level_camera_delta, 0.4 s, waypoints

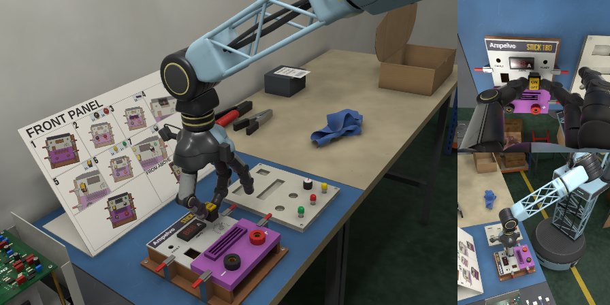R -78 514 720, 0 100 1, 63 -1 78, 20, tips 0 -22 176, 30 95 176, 0 21 178, -30 94 176. Camera 621, -4 48 87, 100 7 0

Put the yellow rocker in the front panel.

R467512433500500501485t500511496i500501500m500482494r500500500
